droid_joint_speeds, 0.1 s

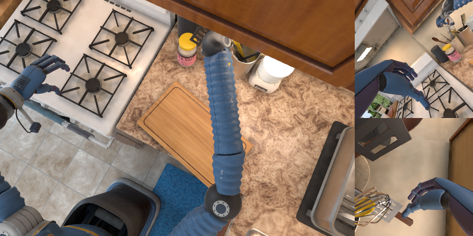R joints 128 17 -97 52 56 -46 0, 1137 -165 309, 66 -50 -56, 72 62 31, 33, tips 15 18 144, 23 65 142, 6 66 142, -11 66 137. L joints 132 59 -67 121 72 -93 58, 626 274 331, 41 0 -91, -91 0 -41, 70, tips 15 1 143, 23 -84 142, 6 -84 142, -10 -85 137. Torso joints 168. Camera 563 -197 1049, 17 10 -98, 46 -89 -1

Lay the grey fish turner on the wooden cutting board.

[-0.07, -0.37, 0.06, -0.51, 0.27, -0.50, -0.12, 0.72, 0.000, 0.000, 0.000, 0.000, 0.000, 0.000, 0.000, 0.000, 0.000, 0.000, 0.000, 0.000, 0.00, -0.01, 0.00, 0.00, 0.00, -0.01, 0.00, 0.39, 0.000, 0.000, 0.000, 0.000, 0.000, 0.000, 0.000, 0.000, 0.000, 0.000, 0.000, 0.000, 0.000]
